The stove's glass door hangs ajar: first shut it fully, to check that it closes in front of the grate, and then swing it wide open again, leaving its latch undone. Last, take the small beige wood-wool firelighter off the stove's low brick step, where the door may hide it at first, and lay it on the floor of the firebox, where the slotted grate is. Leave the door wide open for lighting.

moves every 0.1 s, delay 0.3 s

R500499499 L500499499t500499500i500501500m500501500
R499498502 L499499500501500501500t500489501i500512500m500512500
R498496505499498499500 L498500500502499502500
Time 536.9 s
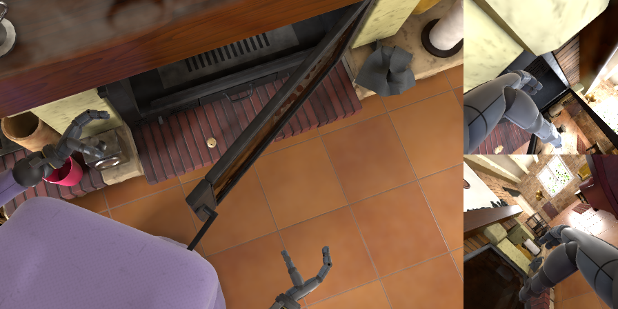C577 R548793255494511599600496506083t517489604i526592607m507592607e495766150 L423775328600498496496498400083t517511604i526408607m507408607e323769258

R497493512497496497500 L496502501503497505500t500485501i500512500m500512500
R496490520495495496500 L494504501504496508500t500487500i500511500m500511500
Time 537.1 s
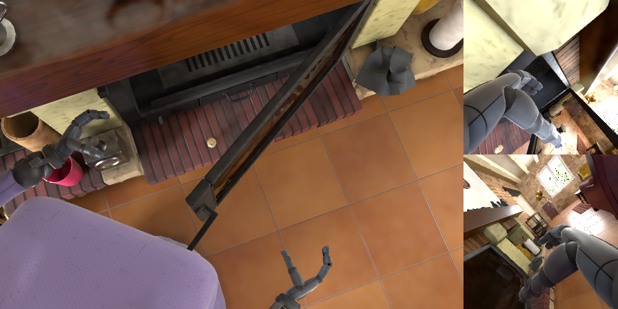C577 R548793255494511599600496507083t517489604i526592607m507592607e495767150 L423775328600499496496499400076t517505605i526414607m507414607e323769258

R494486529494493495500 L491506502506495511500t500489500i500512500m500512500
R491482536492491493500 L489507503508494513500t500491500i500507500m500504500
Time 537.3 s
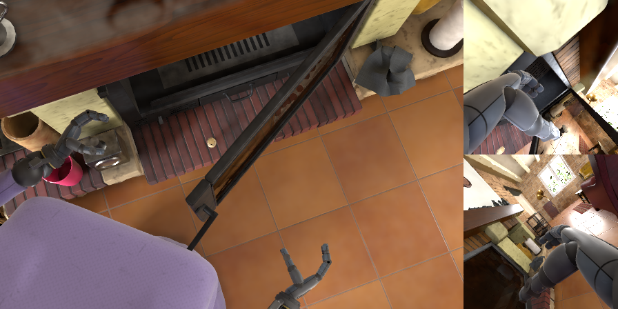C577 R548792258491514599599495509083t517489604i526592607m507592607e495768151 L422776328600502498498500400065t517500605i526419607m507419607e323769257

R490479541491489491500 L489508503509493514500t500496500i500504500m500504500
R489478545490488491500 L489508503509493515500t500490499i500506499m500503499
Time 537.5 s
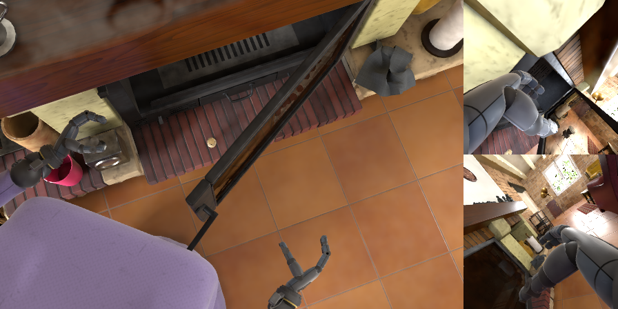C577 R546789266485520597598490517083t517489604i526592607m507592607e493772156 L419778329599513503503506400047t517491606i526428607m507428607e322768256

R489477547491488492500e517527545 L490508503508493515500t501481497i500514497m500508499
R489477547492488492500e538520539 L490508503508493514500t500495499i500505499m500503499
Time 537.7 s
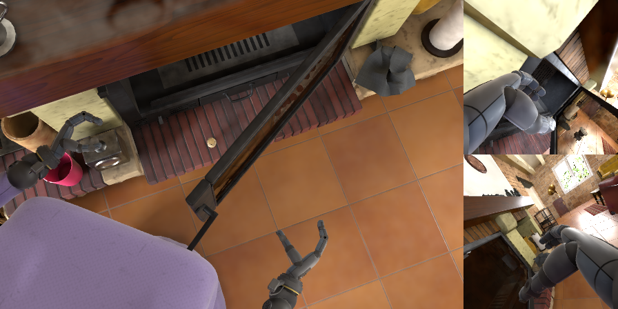C577 R544785273480526595596486524083t517489604i526592607m507592607e491779164 L417780330598520508506512401044t517488606i526429607m507429607e322768253

R490477546492487491500e555512535 L489508504508492514500t500507501i500498501m500498501
R490476546493487491500e557507539 L487508505507491513500i500495501m500495501
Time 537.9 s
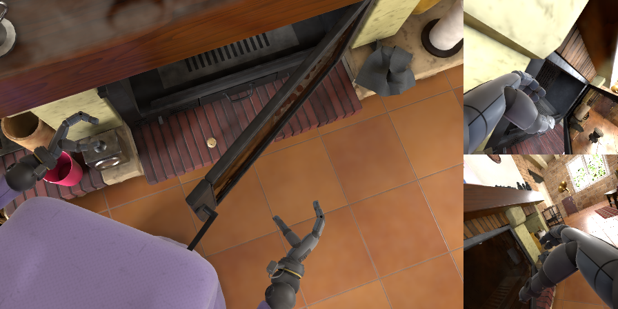C577 R541780287472536589592482536083t517489604i526592607m507592607e494785174 L415783331593533517510521403027t517478604i526435606m507435606e322768251

R490476546495487492500e551503546 L485507508504489512500
R490476546496487492500e545499551 L482506511502486510500
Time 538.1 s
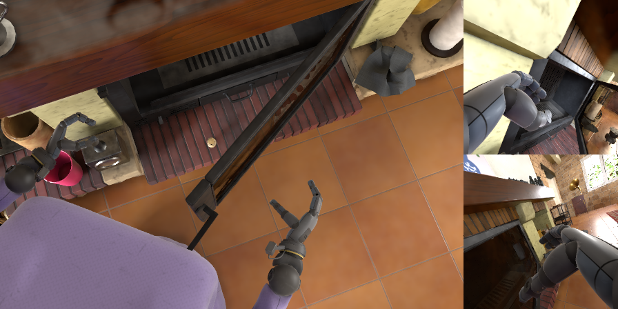C577 R539776294468541585587479544083t517489604i526592607m507592607e506788182 L413784332589539523513526404029t517480605i526435606m507435606e324769248

R489477545497487492500 L482504512500486507500
R487478544497488493500 L484502511498487504500
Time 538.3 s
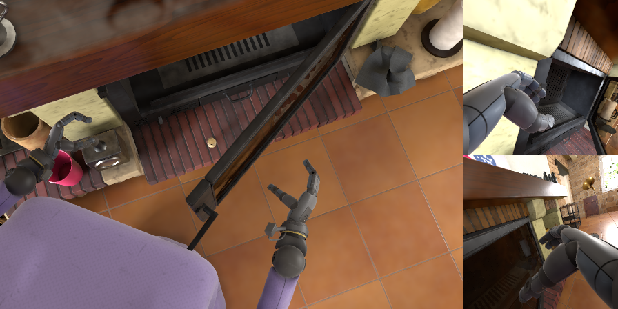C577 R536770307461548578579475555083t517489604i526592607m507592607e517789191 L408787335581548534520531407041t517488606i526432607m507432607e325771245

R482483539498490495500 L488500509498489502500
R476490532499493497500 L492499505499493501500
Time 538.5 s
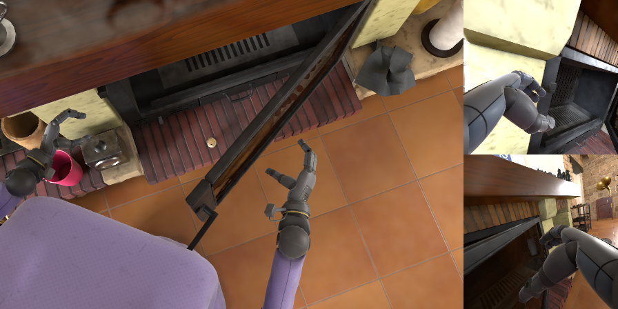C577 R534767315458552574574472561083t517489604i526592607m507592607e526788203 L405788338576551540526532409041t517488606i526431607m507431607e328773242

R472495527500495498500 L495499502500496501500
R471498526500496498500
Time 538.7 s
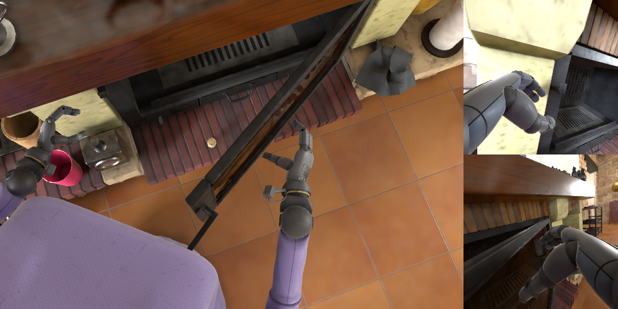C577 R531763324454555570567470568083t517489604i526592607m507592607e530786213 L402789340572553545533531411041t517488606i526431607m507431607e330774241

R467499528501494499500 L500499500500500500500
R467499529501493498500
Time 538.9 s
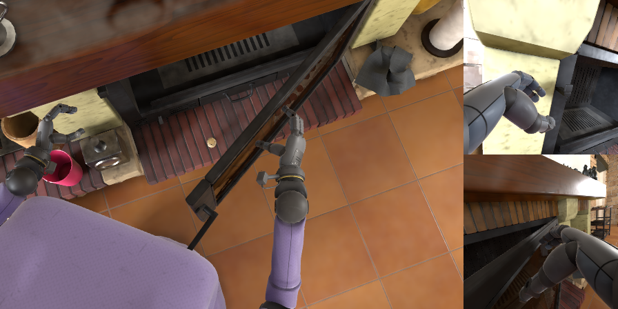C577 R524763331453556568564469570083t517489604i526592606m507592606e529786220 L401789341569554548536531412041t517488606i526431607m507431607e331775241

R470499528500493498500
R473498528500493498500e497491528
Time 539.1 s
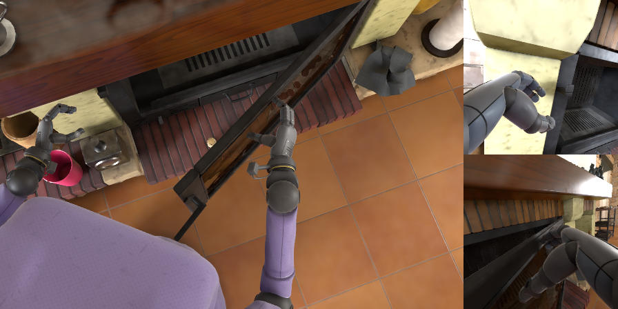C577 R518763336451556566562469572083t517489604i526592606m507592606e526786226 L401789341569554548536531412041t517488606i526431607m507431607e332775241

R475498528501494498500e506487527 Le497498504
R477499528501494499500e509485526
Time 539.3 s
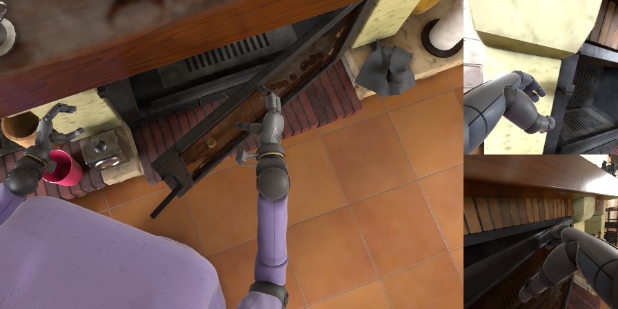C577 R511763343448557564557468575083t517489604i526592606m507592606e524784232 L401789341570554548536531412041t517488606i526431607m507431607e332775241

R479499527500494499500e509483526
R480498526500494499500e504483526
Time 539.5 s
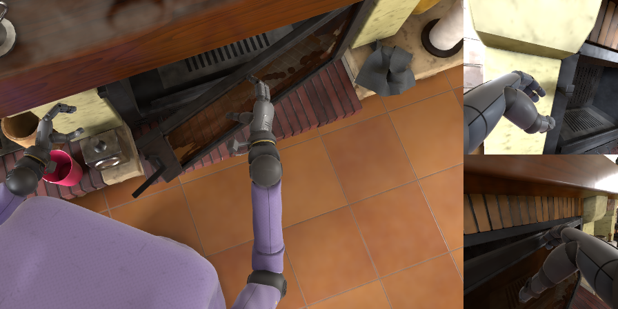C577 R506763349446558561553467578083t517489604i526592606m507592606e525782238 L401789341570554548536531412041t517488606i526431607m507431607e331775241

R482498525500495499500e502483525
R484498523500496499500e503482523
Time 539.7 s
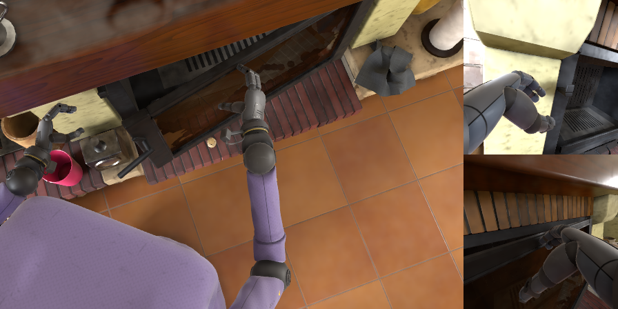C577 R501763355444558559549466580083t517489604i526592606m507592606e527778244 L401789341570554547536531412041t517488606i526431607m507431607e331775241

R487498521501496499500e503483521
R489498520501496499500
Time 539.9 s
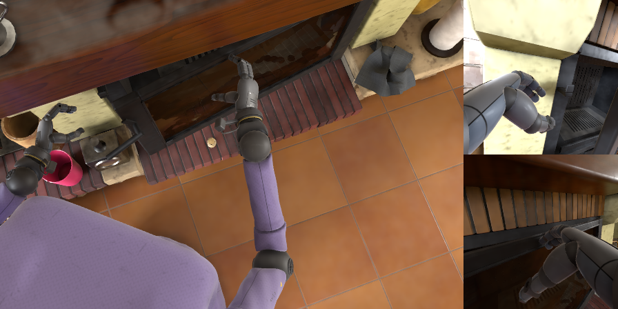C577 R497763361442559556545466582083t517489604i526592606m507592606e527775249 L401789341570554547536531412041t517488606i526431607m507431607e331775241

R490499519500497499500
R490498518500497499500
